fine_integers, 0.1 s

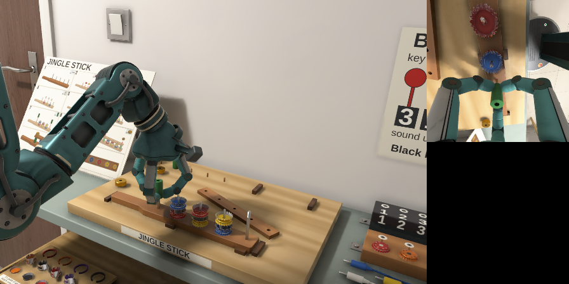R 385 -48 61, -3 0 -100, -80 60 2, 12, tips 0 -16 136, 12 7 136, -12 7 135. Base. Camera -133 -460 414, 82 46 -33, 50 -86 5
38541,-4839,6130,13917,-27865,-155,1185,0,-1571,13556,1181,682,13557,-1154,666,13507,0,0,0

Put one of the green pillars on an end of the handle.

38498,-4905,5470,14025,-28086,12,0,0,-872,13056,497,-9,12939,-548,-37,13045,-2,0,4
